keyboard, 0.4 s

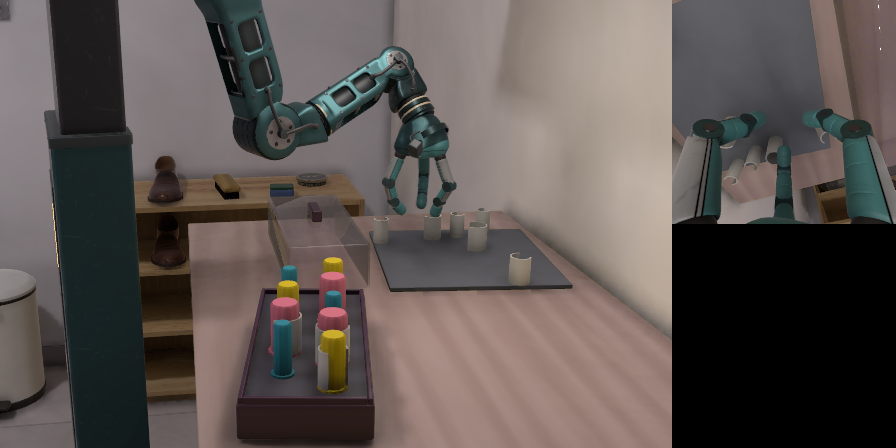R 151 406 1464, 0 100 -1, -74 0 67, 49, tips 0 -33 152, 29 17 152, -28 16 152. Base. Camera 1279, 0 29 96, 100 -1 0

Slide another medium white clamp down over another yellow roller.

> d26 f14 w65 q9
